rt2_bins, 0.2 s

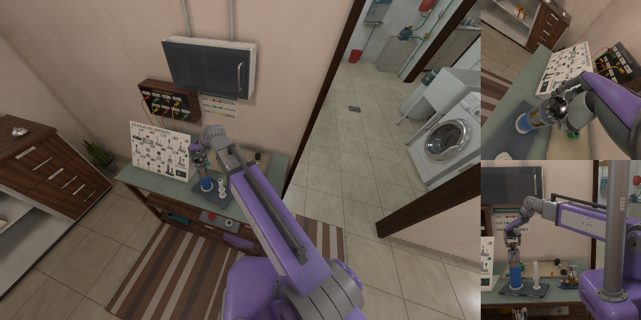R 540 412 264, 0 0 -100, 45 89 0, 17, tips -6 21 122, 35 68 123, 6 38 89, -9 33 81, -18 33 72. Base. Head 4 49. Camera 34 178 863, 65 4 -76, 7 -100 0

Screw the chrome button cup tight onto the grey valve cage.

0 128 128 128 128 128 128 213 131 126 128 125 130 128 128 128 128 128 128 128 128 129 129 128 128 128 128 128
